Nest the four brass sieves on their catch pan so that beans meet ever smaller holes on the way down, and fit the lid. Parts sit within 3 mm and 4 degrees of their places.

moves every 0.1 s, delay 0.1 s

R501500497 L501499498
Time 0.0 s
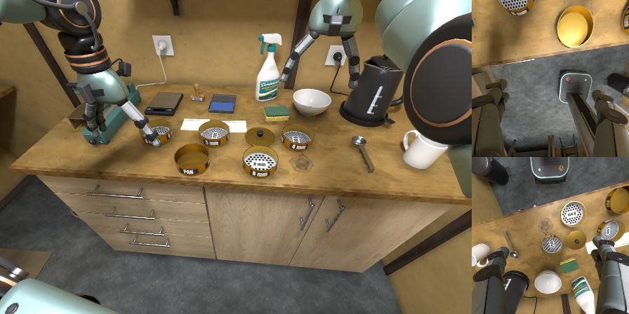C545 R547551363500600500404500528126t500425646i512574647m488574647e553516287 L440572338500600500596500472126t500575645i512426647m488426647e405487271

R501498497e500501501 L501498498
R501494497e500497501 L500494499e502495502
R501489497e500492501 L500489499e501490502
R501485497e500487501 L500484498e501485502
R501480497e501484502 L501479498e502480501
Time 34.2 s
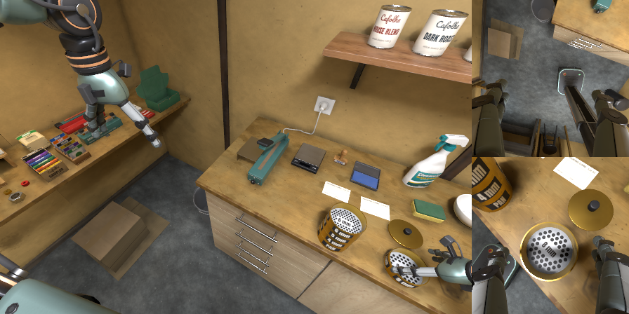C545 R637667305487589545596500529126t500425646i512574647m488574647e618607204 L440572338500600500596500472126t500575645i512426647m488426647e405487272

R499527499t500511500
R500519499t500509499i500490499m500490499
R500509499t500502501i500501500m500501500
Rt500498501i500501500m500500501
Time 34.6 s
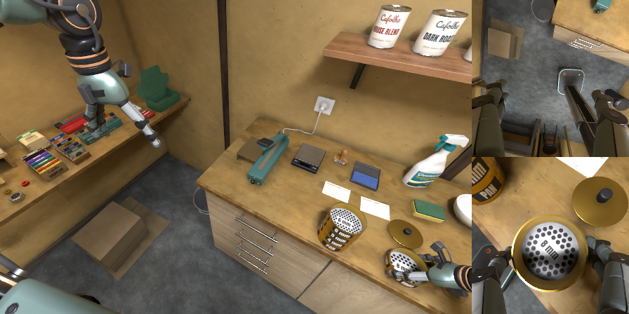C545 R636676305486588545596500529107t500437646i512561647m488561647e614611206 L440572338500600500596500472126t500575645i512426647m488426647e405487272

Rt500502502i500498501m500498501
Rt500511501i500489501m500489501
R499497499t500511501i500490501
R499494499t500510501i500491501m500491501
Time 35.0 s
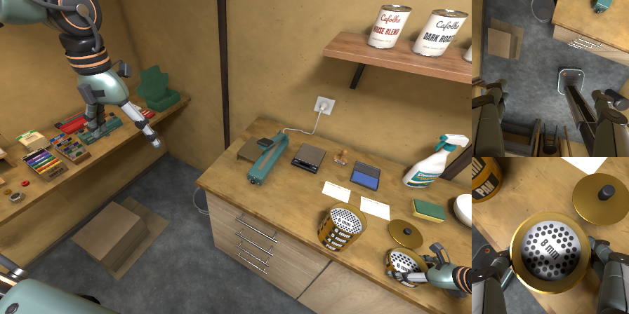C545 R637677304487589545596500529104t500439647i512559647m488559647e614611206 L440572338500600500596500472126t500575645i512426647m488426647e405487272

R499483500t500511501i500491501
R498472500
R496458501m500491501
R492450503
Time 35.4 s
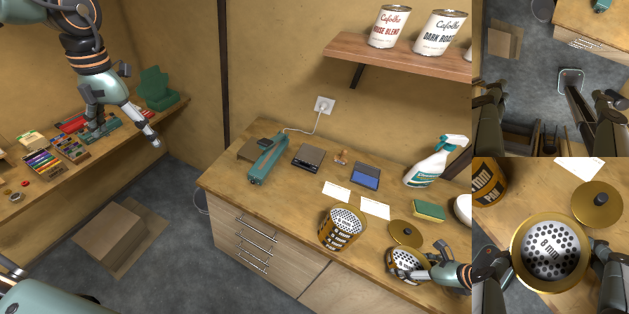C545 R636671305487589545596500529103t500439646i512559647m488559647e617609204 L440572338500600500596500472126t500575645i512426647m488426647e404487272

R485449507
R479450512
R472455516
R468461518
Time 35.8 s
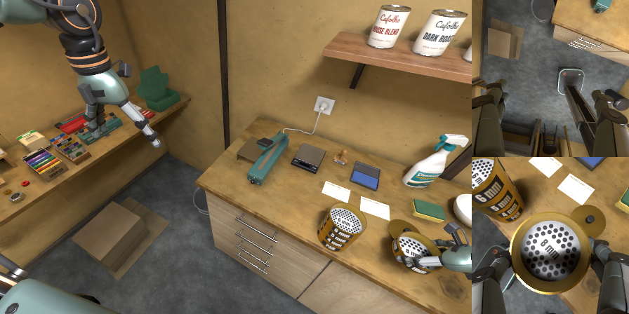C545 R629649309487589544596500529103t500439646i512559647m488559647e623601205 L440572338500600500596500472126t500575645i512426647m488426647e404487272

R462469521
R458474524
R454481526
R454488526
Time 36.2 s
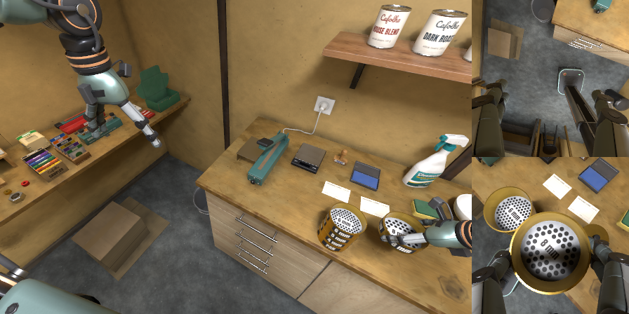C545 R616638317487589545596500529103t500439646i512559647m488559647e617610215 L440572338500600500596500472126t500575645i512426647m488426647e404487272

R453494526
R455500525
R462505520
R473509514
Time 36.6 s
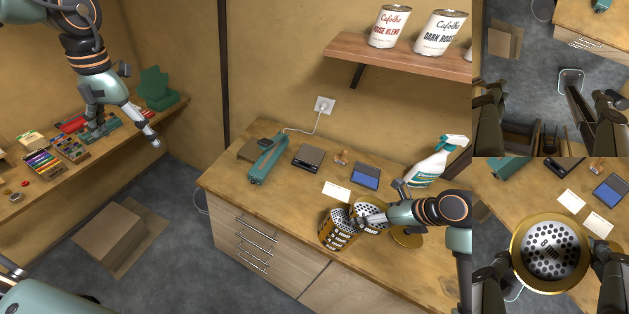C545 R597635327487589545596500529103t500439646i512559647m488559647e594623233 L440572338500600500596500472126t500575645i512426647m488426647e405487272

R487507506
hold
R501499498
hold
